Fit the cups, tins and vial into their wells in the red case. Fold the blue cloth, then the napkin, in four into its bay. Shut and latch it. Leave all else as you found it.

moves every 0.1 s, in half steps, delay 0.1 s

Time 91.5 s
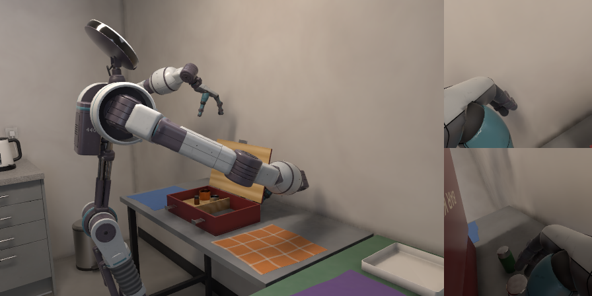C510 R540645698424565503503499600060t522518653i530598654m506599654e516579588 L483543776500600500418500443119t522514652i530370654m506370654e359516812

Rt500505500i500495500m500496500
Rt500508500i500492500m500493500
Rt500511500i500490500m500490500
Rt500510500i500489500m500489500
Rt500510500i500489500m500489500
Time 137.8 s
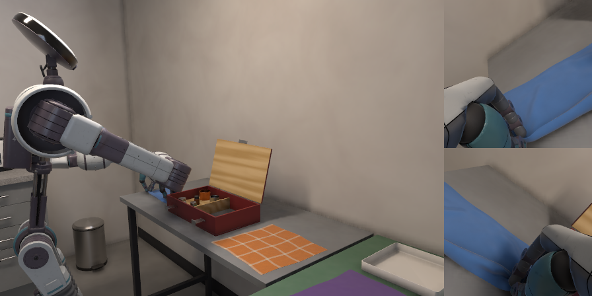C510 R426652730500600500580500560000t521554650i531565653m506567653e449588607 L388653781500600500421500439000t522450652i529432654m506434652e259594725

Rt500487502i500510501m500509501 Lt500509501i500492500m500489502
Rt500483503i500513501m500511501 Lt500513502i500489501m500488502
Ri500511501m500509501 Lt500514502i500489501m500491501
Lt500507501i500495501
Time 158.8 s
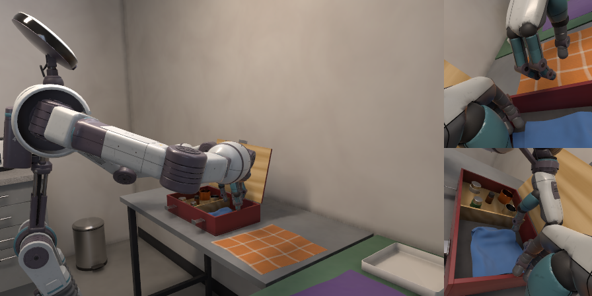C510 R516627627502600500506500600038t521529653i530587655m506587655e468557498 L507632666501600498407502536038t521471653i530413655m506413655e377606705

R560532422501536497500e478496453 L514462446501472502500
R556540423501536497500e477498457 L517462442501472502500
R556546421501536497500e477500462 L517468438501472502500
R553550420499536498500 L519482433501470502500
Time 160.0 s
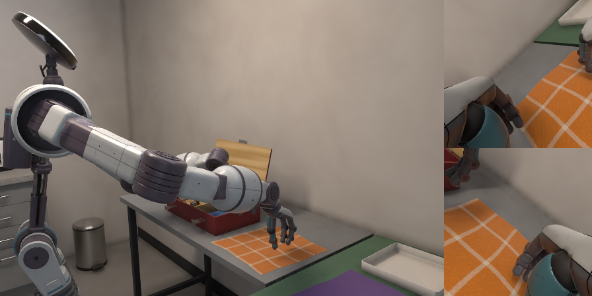C510 R552647575501600501576499565038t521529653i530587655m506587655e457556479 L523638626500600500406500465038t521471653i530413655m506413655e400605673

R520514475500514500500 L511546483500482500500e521476498
R513512484500512500500 L507536489499486498500e517480500
R510518488498510501500 L502536493500486500500e513482501
R509520495498508501500 L499532496498488501500e513482506
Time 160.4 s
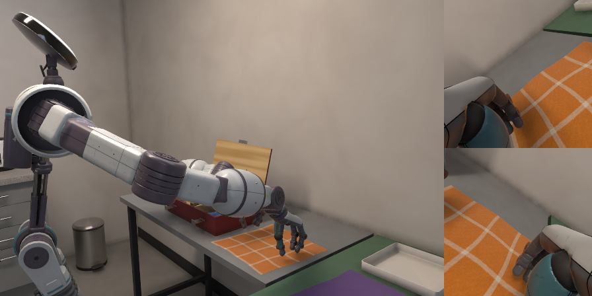C510 R556650569500600501583499556038t521529653i530587655m506587655e457558480 L525649622500600500412500453038t521471653i530413655m506413655e404600672

R507520497497506499500 L498528501498490501500e512482508
R504516499 L499518503500494500500e507490506
R500504500500502500500
hold
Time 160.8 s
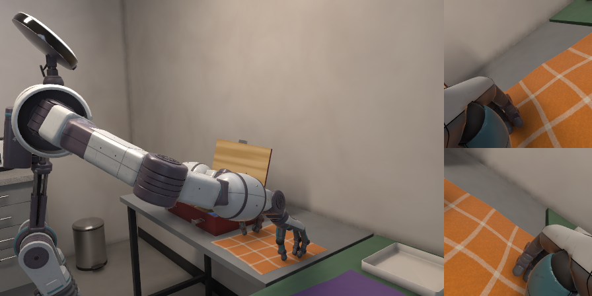C510 R558653569500600500585500553038t521529653i530587655m506587655e457559481 L525654622500600500415500447038t521471653i530413655m506413655e405598673

hold
hold
R500504500 L500504500
R500506500 L500506500
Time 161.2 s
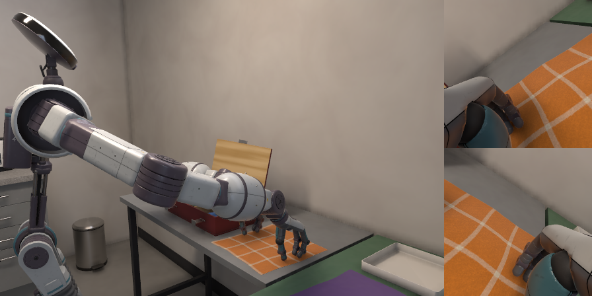C510 R557653569500600500585500552038t521529653i530587655m506587655e457559481 L525653622500600500415500447038t521471653i530413655m506413655e405598673

R500506500 L500508500
R500508500 L500506500
Ri500501500 L500506500
L502506499
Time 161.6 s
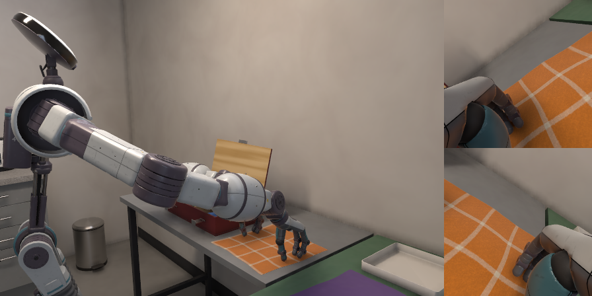C510 R557653569500600501585499552038t521528653i530586654m506587655e457559481 L524655622500600500415500447038t521471653i530413655m506413655e405598673

L502508499
hold
Ri500501500
Rt500502500i500500501m500498500 Lt500498500i500501500m500502500
Rt500505500i500496500m500495500 Lt500494500i500505500m500505500
Rt500509500i500492500m500491500 L500506500t500491500i500508500m500509500
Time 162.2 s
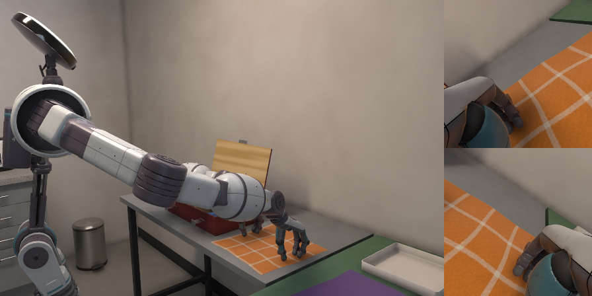C510 R557653569500600500585500552038t521529653i530587654m506587654e457559481 L524655622500600500415500447038t521471653i530413654m506413655e405599673

R500506500t500510500i500489500m500490500 Lt501489500i500511500
Rt500504500i500495500m500495500 Lt500496500i500505500m500505500
Rt500504500i500495500m500496500 L503504501t500496500i500505500m500504500
Rt501503499i500496499m500498499 Lt501500500i500501500m500501500
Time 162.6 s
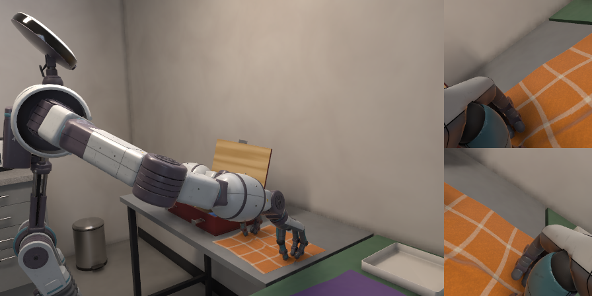C510 R557653569500600501585499552020t521538653i529579655m506577655e457559481 L524655622500600500415500447020t521463653i530423655m506422655e405599673

Rt501511497i500491498m500496499 Lt501492498i500506498m500503499
Rt502518494i500486495m500494497 L501506502t502483496i500511497m500505498
R499506498t502517495i500487496m500494498 Lt502479493i499513495m500507497
Rt501510497i500493498 Li499510497
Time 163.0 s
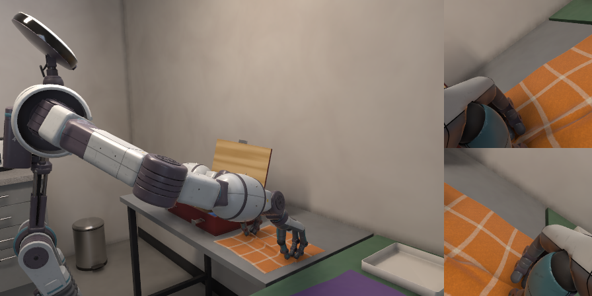C510 R557654569500600501585500552004t522548651i529570653m506573653e457559481 L524655622500600500415500447009t522457652i530429653m506425654e405599673

R500502500t500503499 Lt501493498i500505499m500503500
R500504500t500501500i500499500m500500501 L500504500t501496500i500504500m500500501
R500506500t500497501i500500501 L500506500t501499500i500502499
Rt500496502i500502501m500501501 L500508500t500500501i500502500
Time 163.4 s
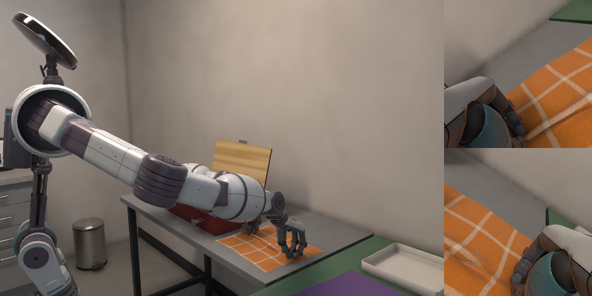C510 R557654569500600500585500552000t522553649i530567652m506569652e457559481 L525655622500600500415500447000t522450650i530432653m506430652e405599673

R500508500t500495502 L500510500t500502501i500501500m500499501
Rt500496502i500503501m500501501 Lt500503501i500500501
R500510500t500495502 Lt500503501i500499501
Ri500504502 Lt500504501i500498501
Rt500494502m500502501
Lt500504501
Ri500503501m500501501 Lm500499501
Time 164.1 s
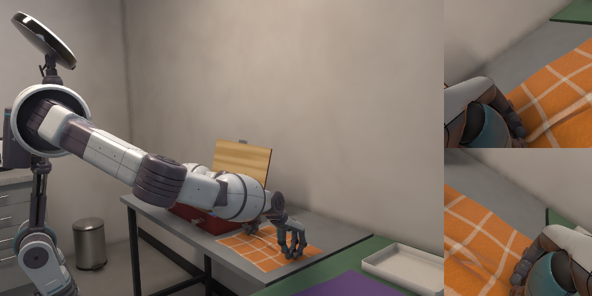C510 R557654569500600501585500552000t522549651i529568653m506570653e457559481 L525655622501600500415501447001t522453652i530433653m506429654e405599673

Li500498501
R502510499
R502508499 L500508500
R502506499t500497501i500502501 L500506500t500502501
Rt500503500i500498500m500499500 L502504499t501495499i500503499m500502499
R502504499t501510497i500493498m500496499 Lt501487496i500508497m500505498
Rt502516494i500490496m500494498 Lt502482494i500511496m500506498
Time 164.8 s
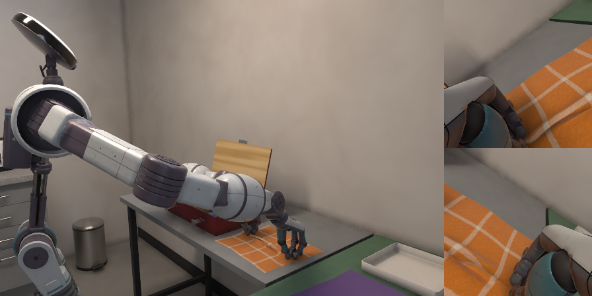C510 R557654569500600500585500553000t522549652i529567653m506569654e457559481 L524655622500600500415500447000t522452652i530433653m506430654e405599673

R500502500t502515494i500490496m500494498 L501502502m500505498
Lt502485495i499510496
L500502500i499511496m500503499
hold
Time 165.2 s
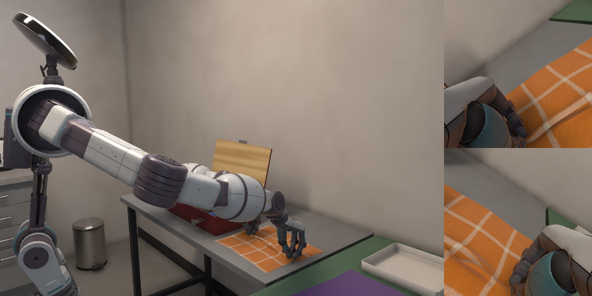C510 R557654569500600500585500552000t521554650i530566653m506563652e457559481 L525655622500600500415500447000t521449651i530433654m506434652e405599673

Lt502485494
Li499512495m500503499
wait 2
R500500500
R500498500 L500498500e505490509
R500494500 L500492500e509480514
R500488500 L500488500e510478515
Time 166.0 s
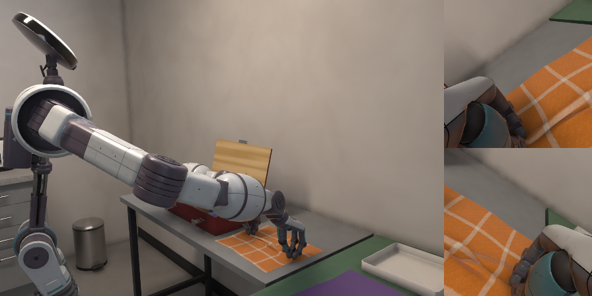C510 R557653569500600500585500553000t521554650i530566653m506563652e457559481 L525654622500600500415500447000t521449651i529434654m506435652e406597674

R505476502t500492503i500504502m500504503 L503478503e515470518
R506480504t500495503i500501502m500501503 L507478506e515472516
Rt500497503i500498501m500499502
R501500502t500502501i500495500m500495500
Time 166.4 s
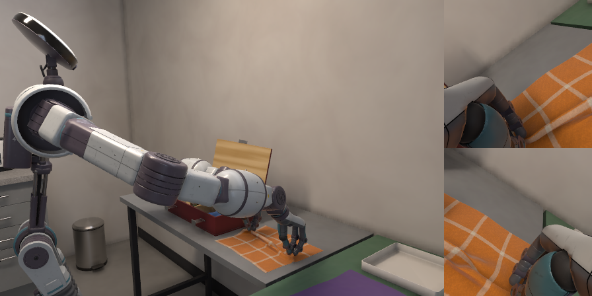C510 R558649569500600500585500553000t521549652i530568655m506566654e457558481 L526650623500600500415501447000t521449651i529434654m506435652e408592677

Rt501502499i500497499m500499499
Rt501509497i499493498m500499499
Rt501510497m500499499
Rt501506499i499495499m500499500
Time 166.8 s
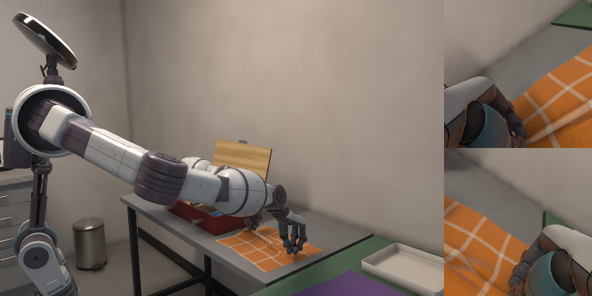C510 R558649569500600500585500553000t521550653i530565655m506563654e458558481 L526650623500600500415500447000t520449651i529434654m506435652e409592677

R500500500t501503500i500497499m500501500 L500500500
Rt501502500i500498499
Rt501501499i500499499m500501500
hold
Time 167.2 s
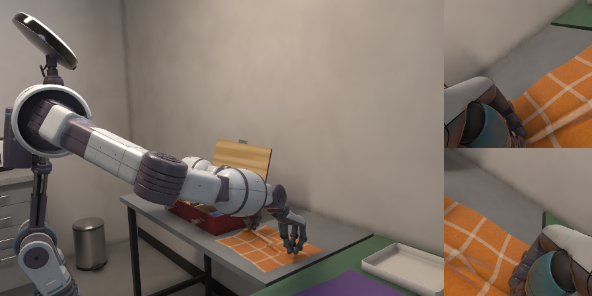C510 R558648570500600500585500553000t521551653i530565655m506563654e458557481 L526650623500600500415500447000t520449651i529434654m506435652e409592677

Rt501502499i500498499 L500500500
R500500500t501503499i500497499m500499500
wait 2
Rt501501500i500499500m500502500
Rt500491501i500509501m500512501
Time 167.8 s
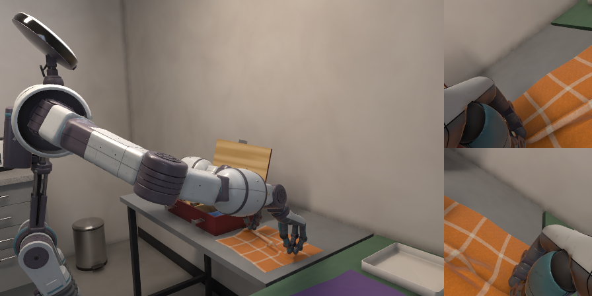C510 R558648569500600500585500553000t521550653i530565655m506563654e458557481 L526650623500600500415500447000t520449651i529434654m506435652e409592677

Rt500479501i500524502m500518500
Rt500476500i500522500m500520500
Ri500517499m500516500
Rm500511500
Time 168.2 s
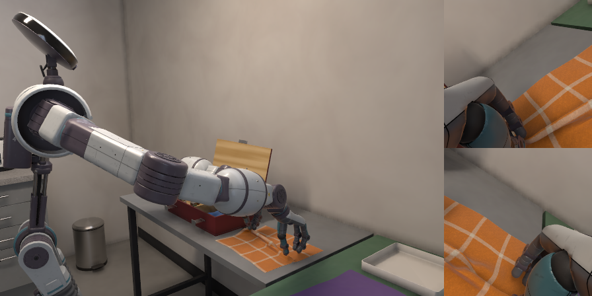C510 R558648569500600500585500553035t521530654i530586656m506583654e458557481 L526650623500600500415500447000t520449651i529434654m506435652e409592677

hold
hold
hold
hold
R497504499
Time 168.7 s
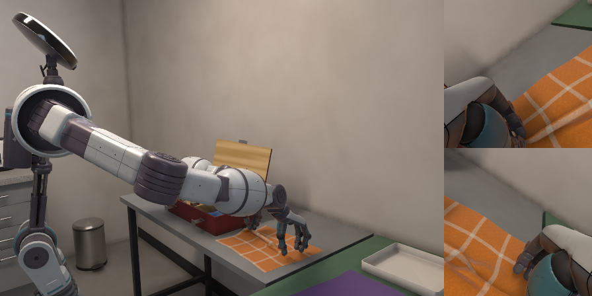C510 R558648569500600500585500553046t521525653i530591655m506591654e458557481 L526650623500600500415500447000t520449651i529434654m506435652e409592677

R495510498
R494516496
R497518497
R499514498
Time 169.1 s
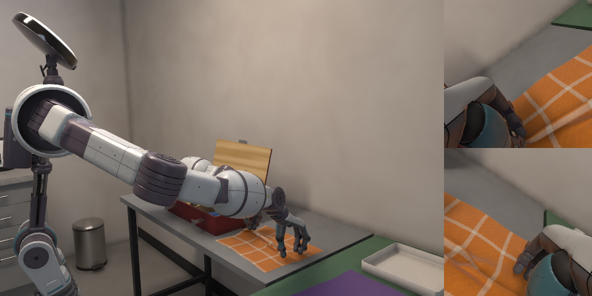C510 R558651569500600500585500552046t521525653i530591655m506591654e457558481 L526650623500600500415500447000t520449651i529434654m506435652e409592677

R500508500
hold
hold
hold
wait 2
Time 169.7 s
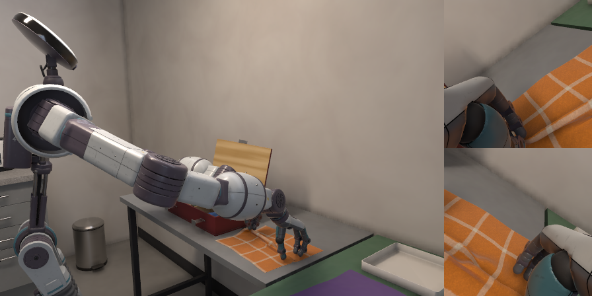C510 R558652569500600500585500553046t521525653i530591655m506591654e457559481 L526650623500600500415500447000t520449651i529434654m506435652e409592677

R500504500
R500506500
R498508501
R500506500
R500506500
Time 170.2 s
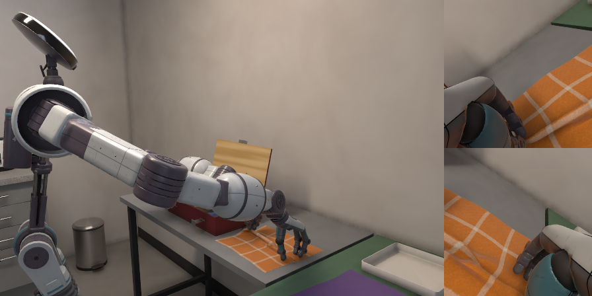C510 R557653569500600500585500552046t521525653i530591655m506591654e457559481 L526650623500600500415500447000t520449651i529434654m506435652e409592677

R500508500
hold
hold
hold
Rt501504500i500497500m500497500
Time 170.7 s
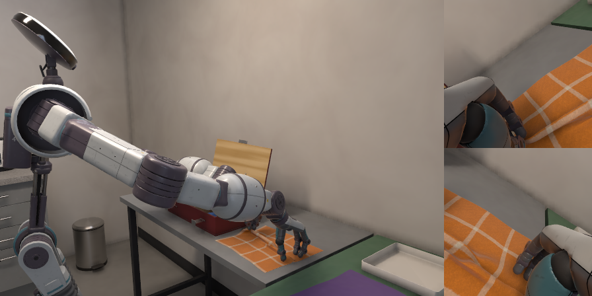C510 R558653569501600501585499552046t521525653i530591655m506591654e457560481 L526650623500600500415500447000t520449651i529434654m506435652e408592677

Rt501508500i500493500m500494500
R499506498t500511500i500490500m500491500
Rt500511500i500488500m500490500
Rt500503500i500495500m500497500
Rt501506498i500494498m500498499
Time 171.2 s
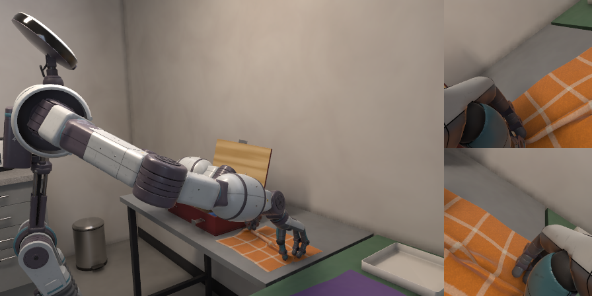C510 R558653569501600501585499552027t521535653i530583655m506582654e457560481 L526650623500600500415500447000t520449651i529434654m506435652e409592677

Rt501514496i500489497m500495498
R500504500t502520494i500486496m500492498
hold
hold
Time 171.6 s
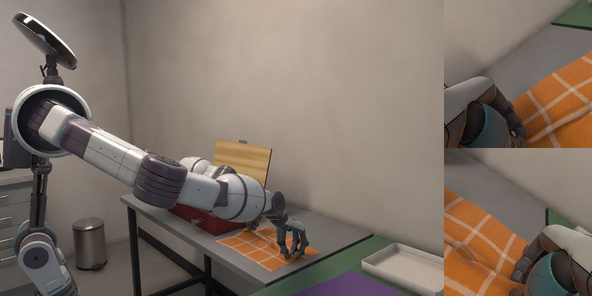C510 R557654569500600501585500552005t522548650i530571652m506576653e457560481 L526650623500600500415500447000t520449651i529434654m506435652e409592677

R500500500t501507499i499495499m500498500
Rt501507498m500498500
Rt501507498i500493498m500497500
Rt501505498i500493498
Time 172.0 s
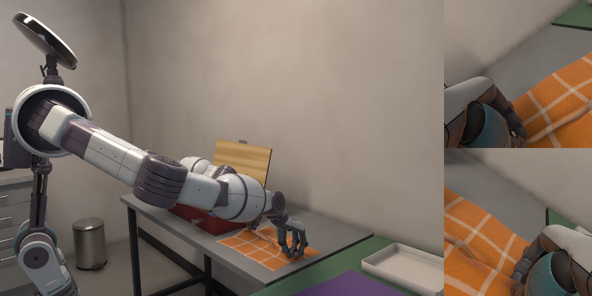C510 R557654569500600500585500553000t522552649i529570653m506572652e457560481 L526650623500600500415500447000t520449651i529434654m506435652e409592677

Rt500501500i500496499m500499500
Rt500498501i500498500m500501501
Rt499497502i500500501
R500504500t500499501i500499500
Rt501507498i500494498m500498499
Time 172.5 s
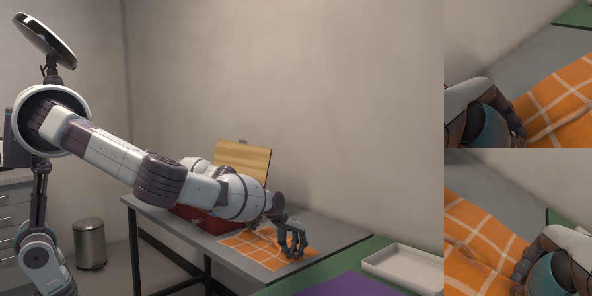C510 R558654569500600500585500552000t522550651i530569653m506571653e457560481 L526650623500600500415500447000t520449651i529434654m506435652e409592677

Rt501513495i500490496m501495498
hold
hold
Ri499491497
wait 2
Rt502512496i499490497
hold
Rt502513496m500497500
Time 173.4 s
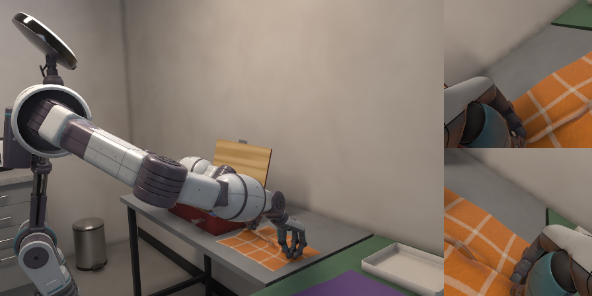C510 R557654569500600500585500553000t522551651i529568653m507568652e457560481 L526650623500600500415500447000t520449651i529434654m506435652e409592677

R499502498t502514495i500490496
R499496498
R500490500t502515495i500489496m500497499
R506476504 L503494501
R512462508m500497499 L506488504e507482508
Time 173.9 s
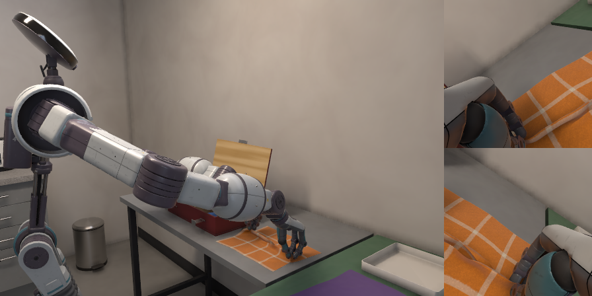C510 R557652569500600500585500553000t522551651i530568654m506567653e457559481 L526650623500600500415500447000t520449651i529434654m506435652e409592677

R518452514i500488495m500496498 L514472508e520458518
R524446519t502515494 L522456513e529436525
R532442522i499487495 L531442520e531430520
R537436524 L537434524e532422516
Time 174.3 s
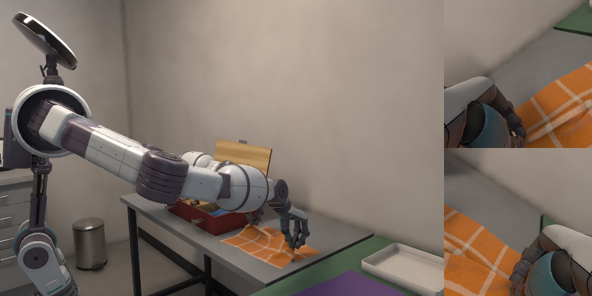C510 R561643572500600500585500552000t522552651i530568654m506567653e459557482 L529644624500600500415500447000t520449651i529434654m506435652e413584680

R544432530m500496499 L544430526e535408514
R551430534 L552428529e534410506
R554430535 L556428534e528432496
R555428537 L556426534e525432493
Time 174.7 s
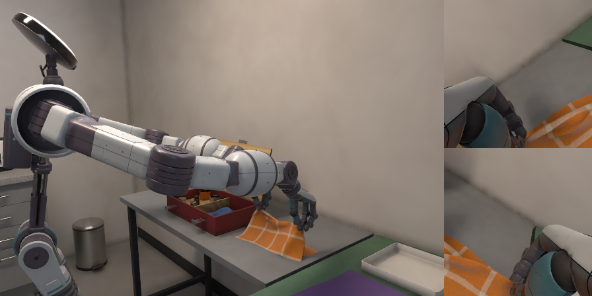C510 R570628578500600501585500553000t522552651i529568654m506566653e464554489 L538629630500600500415500447000t520449651i529434654m506435652e420565682

R548436531 L548434531e521432492
R539448524 L537446524e514450491
R523468515 L521470516
L508490505
